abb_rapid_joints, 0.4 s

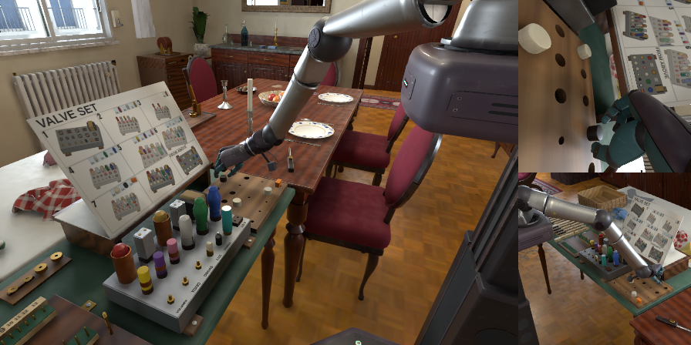R joints 38 110 6 38 -91 -42 3, 647 -238 44, 50 -19 -85, 60 78 18, 19, tips 15 23 124, 15 71 125, 6 43 74, -10 41 66, -21 39 60. Torso joints 965. Base. Camera 183 541 558, 34 -81 -49, -92 -40 2
MoveAbsJ [37.5,109.6,6.1,38.2,-91.2,-41.9,2.8], vmax, fine, tool0;
g_MoveTo 19.0;
Set_thumb [15.0,23.2,124.3];
Set_index [15.4,71.0,125.1];
Set_middle [6.2,43.4,73.7];
Set_ring [-9.6,40.6,66.0];
Set_little [-21.0,39.5,59.6];
Set_torso [964.8];
Set_base [0.0,0.0,0.0];

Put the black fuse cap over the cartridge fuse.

MoveAbsJ [39.1,110.2,11.9,40.8,-86.9,-36.0,-3.3], vmax, fine, tool0;
g_MoveTo 18.8;
Set_thumb [14.9,22.5,124.2];
Set_index [15.3,70.6,125.1];
Set_middle [6.2,43.6,73.8];
Set_little [-21.2,39.5,59.3];
Set_torso [967.5];
